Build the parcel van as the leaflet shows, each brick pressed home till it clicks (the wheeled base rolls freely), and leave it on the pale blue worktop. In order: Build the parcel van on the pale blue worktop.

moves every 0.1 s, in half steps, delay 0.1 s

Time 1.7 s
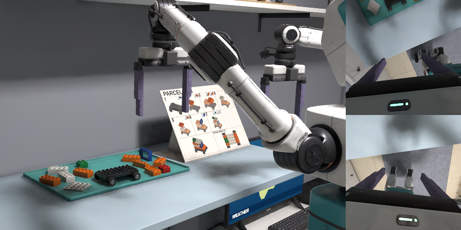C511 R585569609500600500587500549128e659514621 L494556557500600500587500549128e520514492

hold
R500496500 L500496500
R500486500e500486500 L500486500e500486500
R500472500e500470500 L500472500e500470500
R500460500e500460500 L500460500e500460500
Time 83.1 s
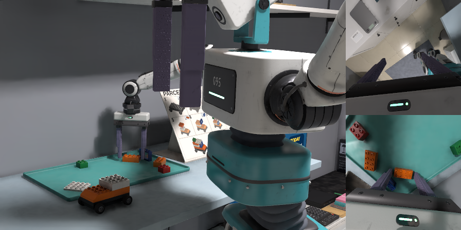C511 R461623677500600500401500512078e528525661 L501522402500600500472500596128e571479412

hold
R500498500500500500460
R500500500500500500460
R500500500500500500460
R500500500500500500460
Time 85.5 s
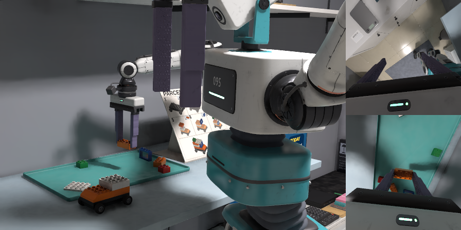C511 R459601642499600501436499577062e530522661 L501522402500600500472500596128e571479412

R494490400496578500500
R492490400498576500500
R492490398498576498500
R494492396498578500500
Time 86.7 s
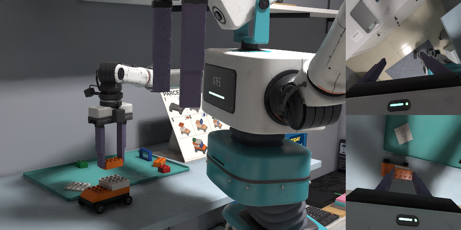C511 R455601577500600501570499572062e485544644 L501522401500600500472500596128e571479412

hold
R500502500
hold
hold
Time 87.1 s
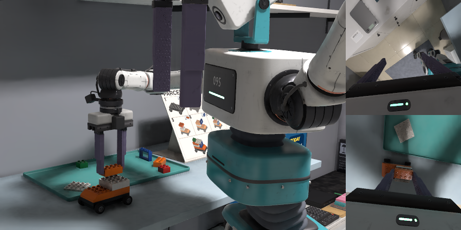C511 R456603576499600500571500571062e485544644 L501522402500600500472500596128e571479412

hold
hold
R500506502
R500512502
hold
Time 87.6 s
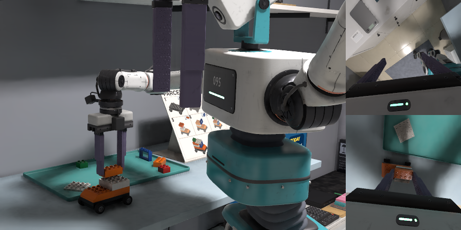C511 R456605576500600500571500571062e486544645 L501522402500600500472500596128e571479412

R500502500
hold
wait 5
R500500498500502498500
R500504498
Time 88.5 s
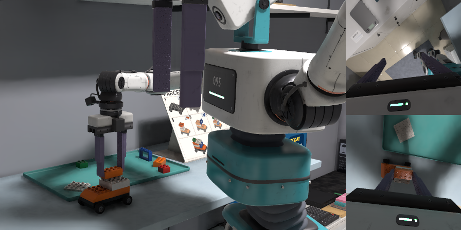C511 R456605576500600500571500570062e485545644 L501522402500600500472500596128e571479412

R500508500500500500500
R502510500
R504512500
R504516500
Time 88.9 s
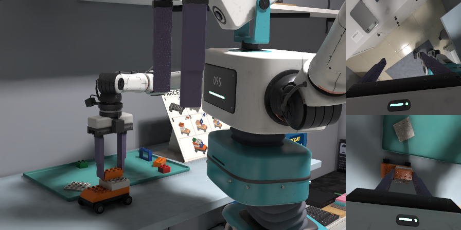C511 R456606576499600500571500570062e485545644 L501522402500600500472500596128e571479412

R508520500
R510524502
R510528500
R510528500
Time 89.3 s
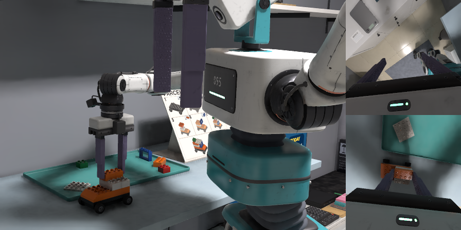C511 R456606576499600500571501570062e486545645 L501522402500600500472500596128e571479412

R510534498
R498502500500500500500
R498500500500500498500
hold
